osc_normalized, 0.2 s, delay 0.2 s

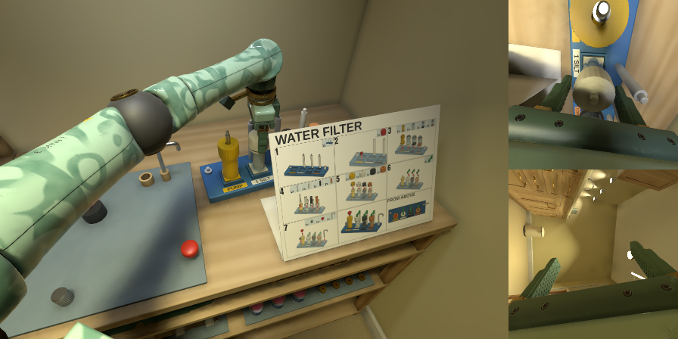R -191 -203 744, -79 54 29, 0 -47 88, 110. L 629 187 1009, 0 2 -100, 87 49 1, 65. Base. Camera 127 27 1425, 67 23 -71, 33 -94 0

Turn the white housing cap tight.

[0.000, 0.000, 0.000, 0.000, 0.000, 0.000, -1.00, 0.004, 0.001, 0.001, 0.002, 0.001, 0.634, -0.18, 0.000, 0.000, 0.000]
